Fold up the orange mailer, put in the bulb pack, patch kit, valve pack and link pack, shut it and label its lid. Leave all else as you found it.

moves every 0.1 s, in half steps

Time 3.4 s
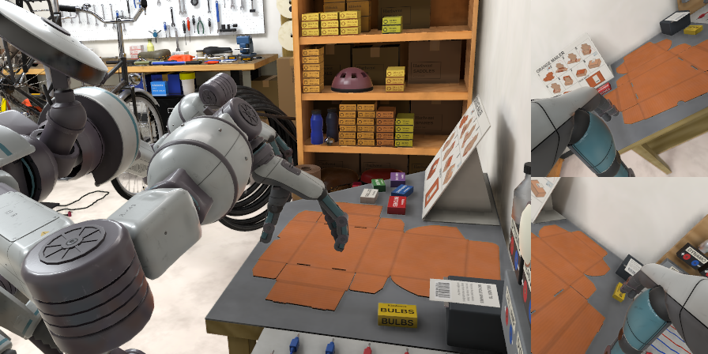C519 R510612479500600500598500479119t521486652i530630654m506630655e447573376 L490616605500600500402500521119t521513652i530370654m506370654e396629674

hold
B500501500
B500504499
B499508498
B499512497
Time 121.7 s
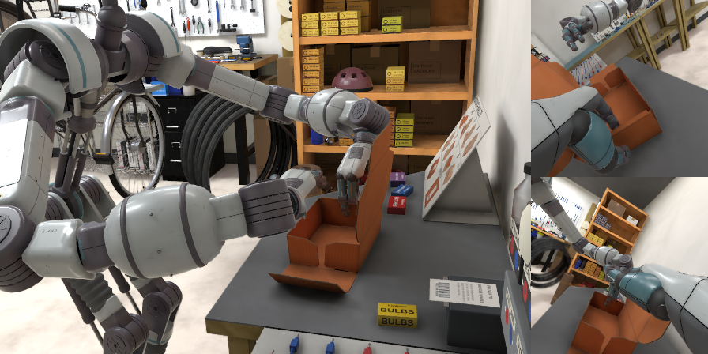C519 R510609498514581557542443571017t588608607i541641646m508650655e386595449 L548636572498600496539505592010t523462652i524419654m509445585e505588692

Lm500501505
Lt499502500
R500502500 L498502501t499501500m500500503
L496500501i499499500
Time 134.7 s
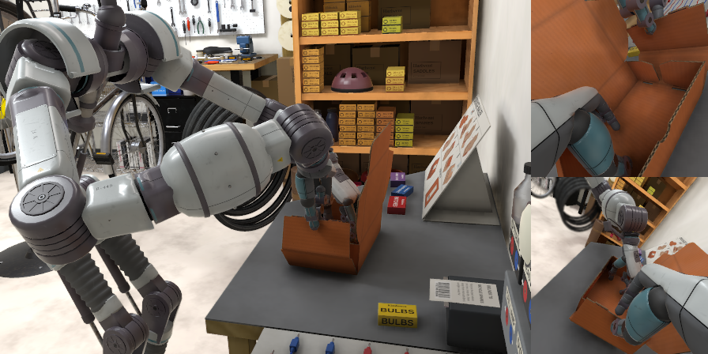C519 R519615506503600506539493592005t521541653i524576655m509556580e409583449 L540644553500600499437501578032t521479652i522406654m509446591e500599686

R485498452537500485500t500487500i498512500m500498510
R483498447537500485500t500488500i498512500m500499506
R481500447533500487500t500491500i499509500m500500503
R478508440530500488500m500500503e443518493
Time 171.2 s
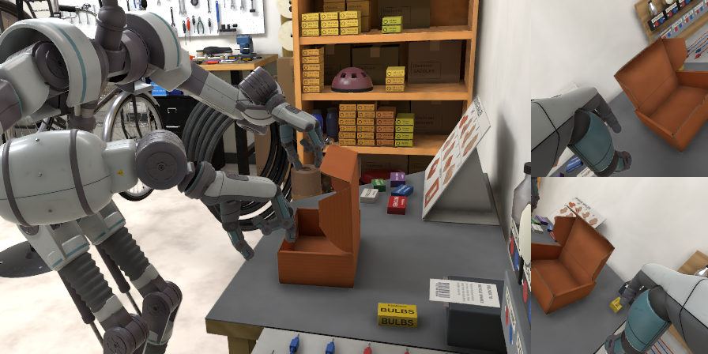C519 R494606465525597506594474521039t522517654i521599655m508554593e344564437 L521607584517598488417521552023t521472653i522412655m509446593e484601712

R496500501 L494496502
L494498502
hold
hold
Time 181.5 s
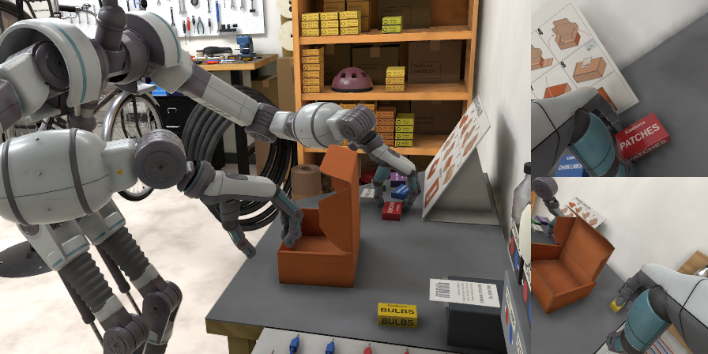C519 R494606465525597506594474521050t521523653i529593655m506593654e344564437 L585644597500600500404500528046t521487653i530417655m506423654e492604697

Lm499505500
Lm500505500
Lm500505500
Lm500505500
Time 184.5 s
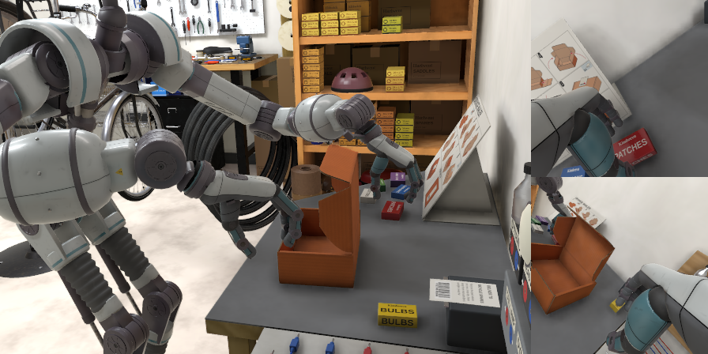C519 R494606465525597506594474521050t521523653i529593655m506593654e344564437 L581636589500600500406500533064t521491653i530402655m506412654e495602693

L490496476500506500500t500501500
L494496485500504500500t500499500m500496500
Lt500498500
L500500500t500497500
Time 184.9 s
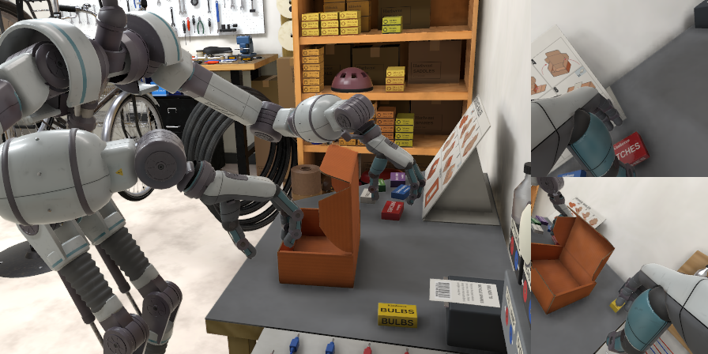C519 R494606465525597506594474521050t521523653i529593655m506593654e344564437 L580635586500600500407500537073t521492653i530398655m506397654e496602692

Lt500497500
Lt500497500
Lt500497500
Lt500497500
L498498501t500497500
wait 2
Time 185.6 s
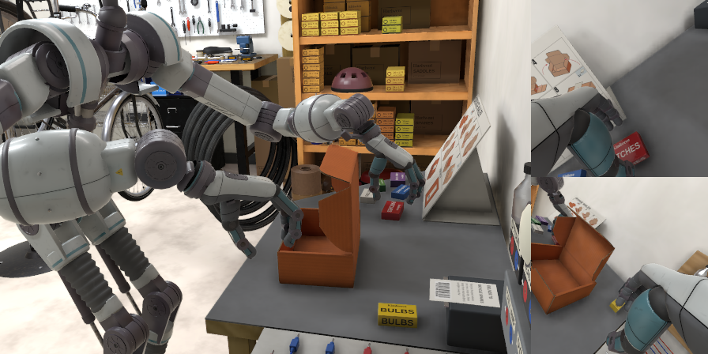C519 R494606465525597506594474521050t521523653i529593655m506593654e344564437 L580635586500600500407500536069t522487653i530398655m506397654e496602692

hold
L498520505t500501500i500498500m500498500
L496540512t500502500i500497500m500497500
L496550512
R500500500 L500542506
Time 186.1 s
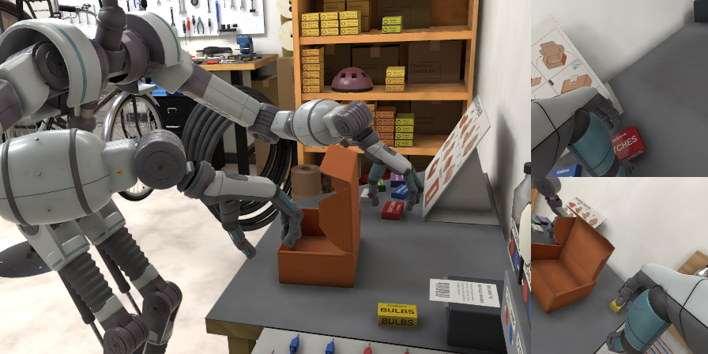C519 R494606465525597506594474521050t521523653i529593655m506593654e344564437 L579641587499600500407499536073t522488653i530396655m505395654e493604693

L500526500
L499512498
hold
Lt500497500i500502500m500502500
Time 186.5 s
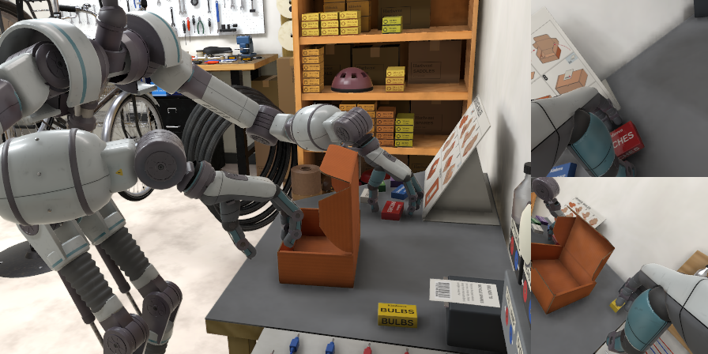C519 R494606465525597506594474521050t521523653i529593655m506593654e344564437 L579644587500600500407500537073t522489653i530395655m505395654e493605693

Lt500494500i500505500m500505500
Li500505500
Lt500495500i500505500m500505500
Lt500496500i500505500m500505500
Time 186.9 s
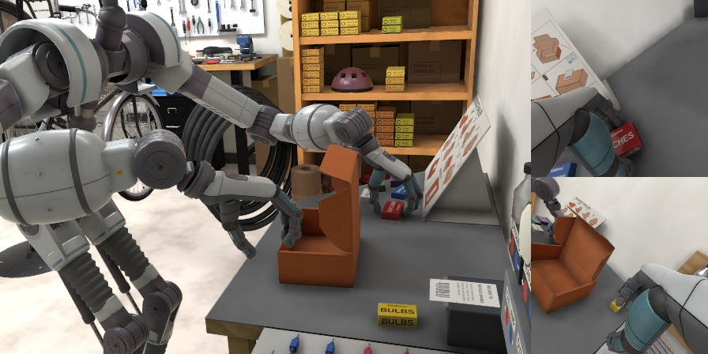C519 R494606465525597506594474521050t521523653i529593655m506593654e344564437 L579644587500600500407500536063t522483653i530400655m506400654e493605693

Lt500496500i500505500m500505500
Li500505500m500505500
Lt500496500i500505500m500505500
Li500505500m500505500
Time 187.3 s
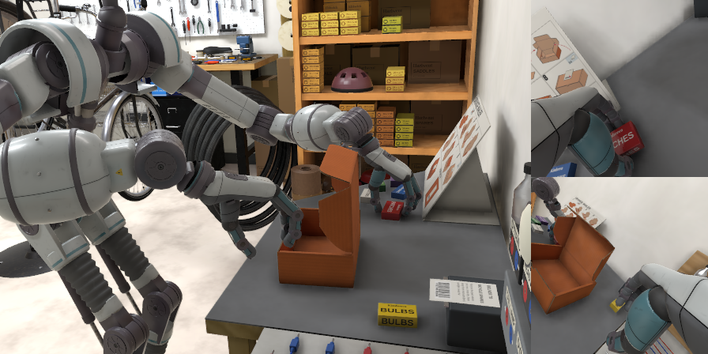C519 R494606465525597506594474521050t521523653i529593655m506593654e344564437 L579644587500600500407500536053t522479653i530406655m506406654e493605693

Lt500496500i500505500m500505500
Lt500496500i500505500m500505500
Li500499500m500505500
Lt500498500i500501500m500500499
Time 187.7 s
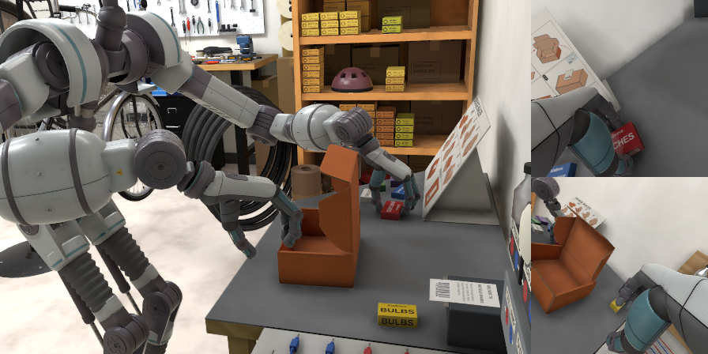C519 R494606465525597506594474521050t521523653i529593655m506593654e344564437 L579644587500600500407500536046t522477653i530410655m506411655e493605693

Lt500494499i500503499m500500499
Lt500491499i500506499m500501499
Lm500503500
Lt500491499i500506499m500504500
Li500507499
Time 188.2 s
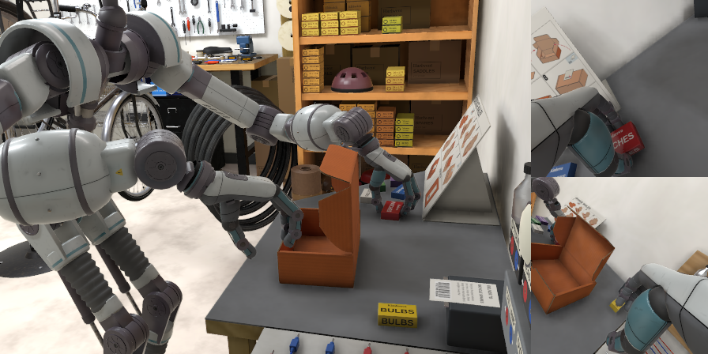C519 R494606465525597506594474521050t521523653i529593655m506593654e344564437 L579644587500600500407500536044t522476653i530411654m505410655e493605693

hold
hold
L500462500
L494426500e517472506
L473410498e515470511
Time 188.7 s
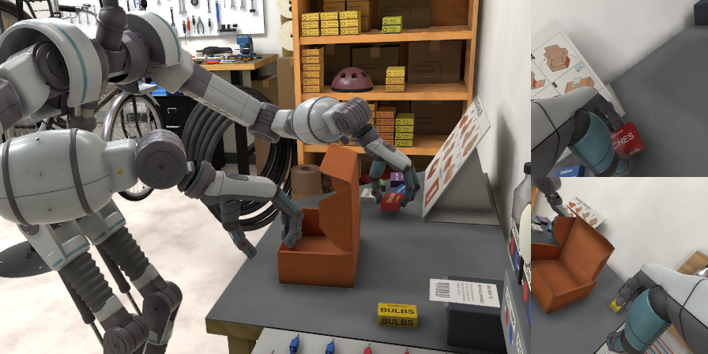C519 R494606465525597506594474521050t521523653i529593655m506593654e344564437 L579635587500600500407500536044t521476653i530411655m505410655e494603694

L443428493500498500500e505482513
L406452486500496500500e491502516
L379464482500494500500
L361476480501494502500
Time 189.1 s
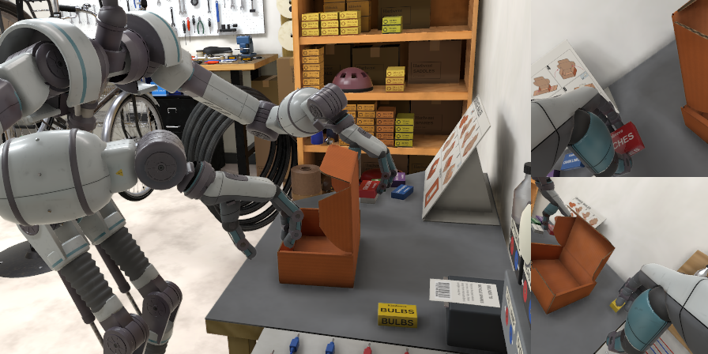C519 R494606465525597506594474521050t521523653i529593655m506593654e344564437 L559625584501600499406501534044t521476653i530411655m505410655e493602697

L359474481501494502500
L359476481501494502500e486520493
L360476479501494502500e491522482
L366476472501494502500e496528463
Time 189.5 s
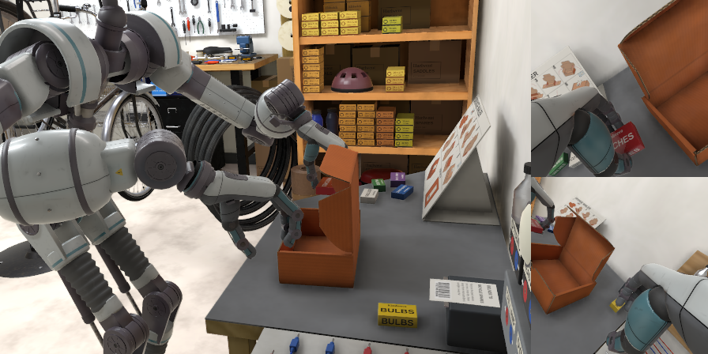C519 R494606465525597506594474521050t521523653i529593655m506593654e344564437 L535621581501600499405501530044t521476653i530411655m505410655e489607697

L377480461503494503500e501534439
L405486430503494503500e513536402
L431492398501496502500e521534371
L455498372501496502500e523530348
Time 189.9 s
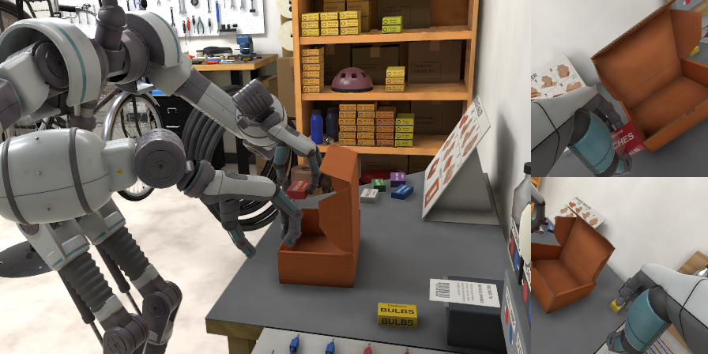C519 R494606465525597506594474521050t521523653i529593655m506593654e344564437 L513618565500600499403500526044t521476653i530411654m505410655e491614680

L466502363501496502500e520522341
L471498359501496502500t501490499m501504499e512510342
L470500361500496500500e505504351
L483500367e500496366
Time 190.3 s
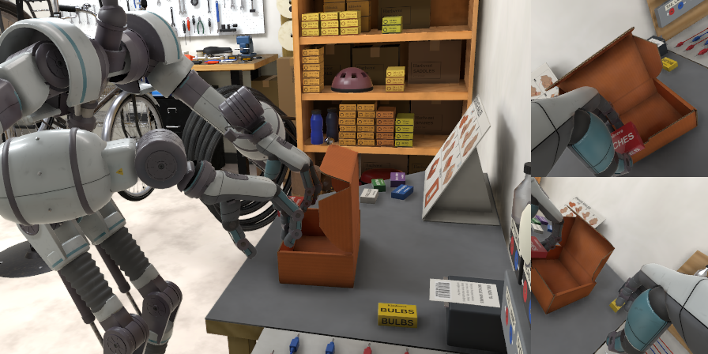C519 R494606465525597506594474521050t521523653i529593655m506593654e344564437 L508618537500600500403500523044t522476653i530411655m506410655e494616648

L498508378500498500500e514476391
L533514394e543440431
L563524415e551430460
L566544443e529462486
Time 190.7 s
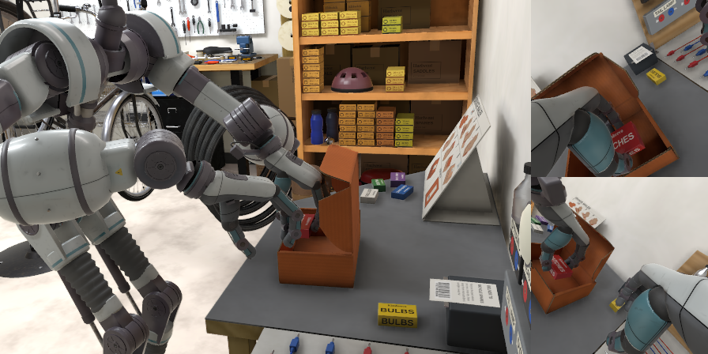C519 R494606465525597506594474521050t521523653i529593655m506593654e344564437 L515622517499600501402499522044t522476653i530411655m506411655e500607631

L545566467e500502500
L523582487e484524515
L512588497e478530522
L505578502e481528523
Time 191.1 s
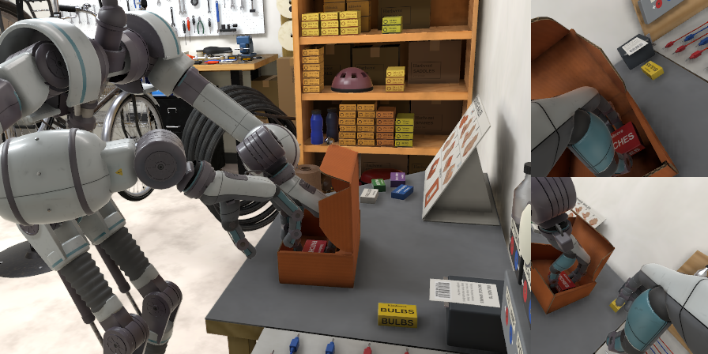C519 R494606465525597506594474521050t521523653i529593655m506593654e344564437 L519636513499600501402499522044t522476653i530411655m506411655e498609631

L503558503497498499500t501493499i500504499m500503499e485520517
L503530503t500498500i500501500m500501500e494512511
Lt500501500i500499500m500499500
hold
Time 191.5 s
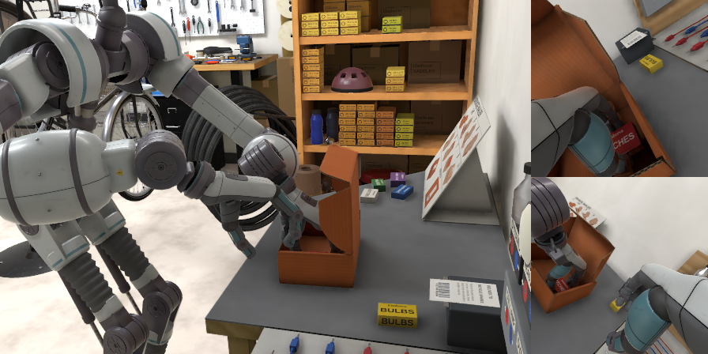C519 R494606465525597506594474521050t521523653i529593655m506593654e344564437 L520643514500600500402500521046t522477654i530410655m506410655e497612633

Lt500501500i500499500m500499500
Lt500501500i500499500m500499500
Lt500503500i500497500m500497500
Lt500506500i500493500m500493500
Lt499506500i500492500m500492500
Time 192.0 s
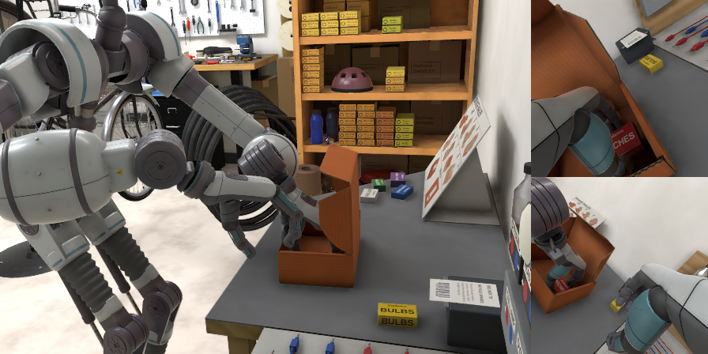C519 R494606465525597506594474521050t521523653i529593655m506593654e344564437 L520643514500600500402500521056t522481654i530405655m506405655e497612633

hold
Lt500501500
hold
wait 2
L494464500
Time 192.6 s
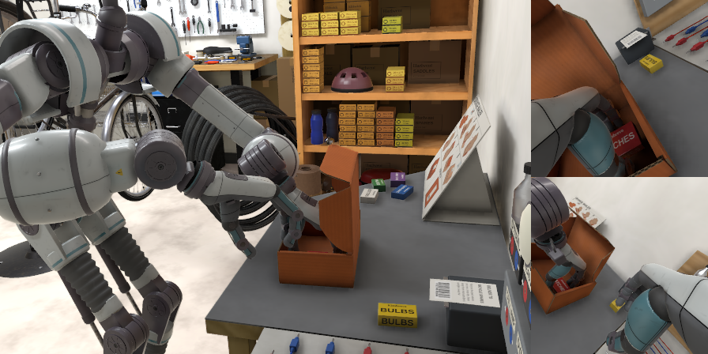C519 R494606465525597506594474521050t521523653i529593655m506593654e344564437 L520643514500600500402500521062t522484654i530401655m506400655e497612633

L486430503t500497500i500502500m500502500
L481408507t500498500i500501500m500501500e519472488
L474416521t500495499i500503500m500502499e518474497
L457430549t500499500i500501500m500502500e513488521
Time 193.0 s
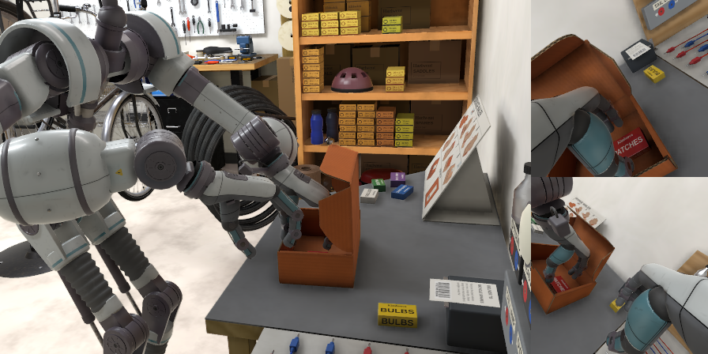C519 R494606465526597506594474521050t521523653i529593655m506593654e344564437 L516628515500600499402500521058t522481653i530402655m506402655e500608632

L442450581502502499500t500499500m500501500e505504550
L450468606502508499500t500496500i500503500m500503500e504508585
L472476619503516501500t499500500i500501500m500501500e507500614
L499490627503526503500t500496500i500503500m500502500e508490648
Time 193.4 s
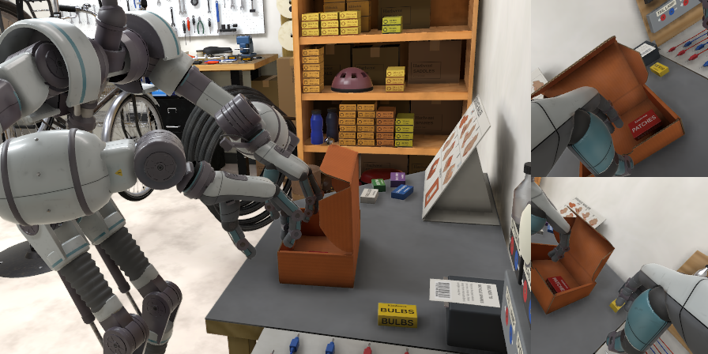C519 R494606465526596506594474521050t521523653i529593655m506593654e344564437 L507620534501600499404501527053t522478653i530405655m506404655e501609647

L521498632501532502500t500501500i499500500e502476672
L530504634501536502500t500501500e493464688
L530502634501536502500i500499500e482452691
L533502631501536502500e469442687
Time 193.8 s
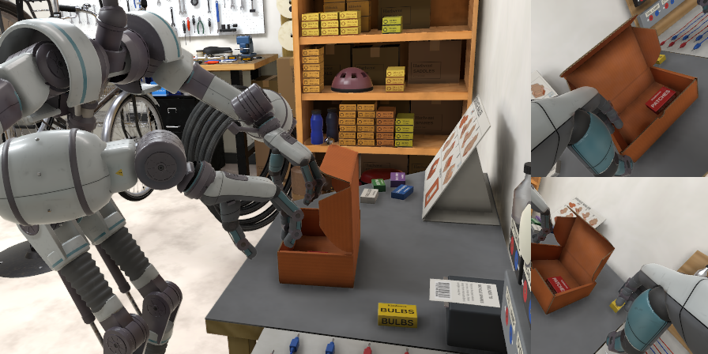C519 R494606465526596506594474521050t521523653i529593655m506593654e344564437 L511620557500600499411501546053t522479653i529405655m506405655e500602683

L540504626501532502500m500499500e461432677
L562510611501524502500e461430649
L583512594501514502500e464436616
L605516579e471446585
